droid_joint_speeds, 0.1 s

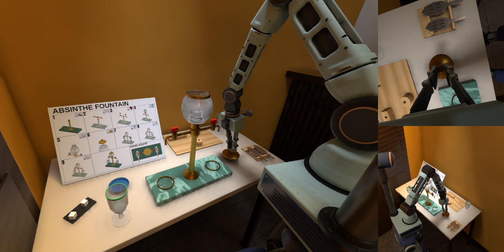R joints -15 39 -3 121 -28 22 117, 440 27 74, 5 -21 -98, -98 -21 0, 20. Torso joints 392. Base. Camera -164 459 535, 84 -28 -46, -29 -96 6

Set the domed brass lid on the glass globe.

[0.38, -0.50, 0.53, -0.02, 0.01, 0.54, 0.03, 1.00, -0.001, 0.000, 0.000, 0.00]
